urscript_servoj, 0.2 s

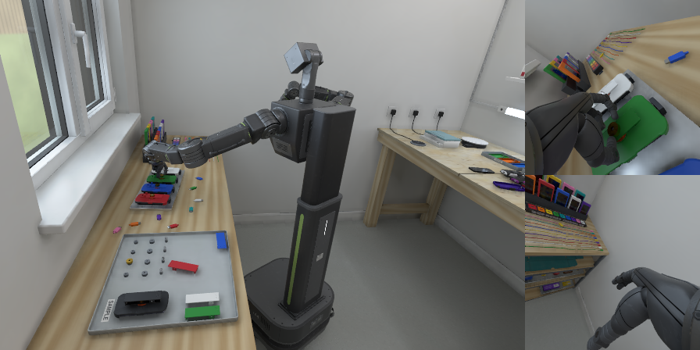R joints 102 72 -91 126 69 -75 56, 481 -266 1083, 0 -1 -100, 100 0 0, 81, tips 13 -11 103, 20 90 104, 5 89 105, -8 34 55, -18 33 50. L joints 31 67 -41 72 101 -49 -49, 518 464 844, 1 0 -100, -84 55 0, 10, tips 6 -23 91, 25 -54 92, 6 -38 60, -8 -34 55, -18 -33 49. Torso joints 737. Base. Camera -818 1040 1525, 66 -62 -42, -66 -75 8
servoj([1.7856, 1.2641, -1.5865, 2.1932, 1.2050, -1.3081, 0.9727]) # right
rq_move(0) # right
set_thumb([0.013, -0.011, 0.103]) # right
set_index([0.020, 0.090, 0.104]) # right
set_middle([0.005, 0.089, 0.105]) # right
set_ring([-0.008, 0.034, 0.055]) # right
set_little([-0.018, 0.033, 0.050]) # right
servoj([0.5452, 1.1758, -0.7101, 1.2597, 1.7656, -0.8568, -0.8523]) # left
rq_move(222) # left
set_thumb([0.006, -0.023, 0.091]) # left
set_index([0.025, -0.054, 0.092]) # left
set_middle([0.006, -0.038, 0.060]) # left
set_ring([-0.008, -0.034, 0.055]) # left
set_little([-0.018, -0.033, 0.049]) # left
set_torso([0.737])
set_base([0.000, 0.000, 0.0000])

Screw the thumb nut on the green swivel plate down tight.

rq_move(2) # right
rq_move(213) # left
set_thumb([0.017, -0.021, 0.091]) # left
set_index([0.015, -0.057, 0.092]) # left
set_base([0.000, 0.000, -0.0003])
